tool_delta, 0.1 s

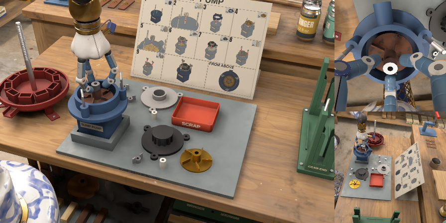R -179 551 815, 0 100 1, 55 1 -84, 31, tips 0 -24 146, 21 12 146, -20 12 146. Base. Camera 1530, 0 62 79, 100 -1 0

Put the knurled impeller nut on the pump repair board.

R500500500500500554499t500500500i500500500m500501500
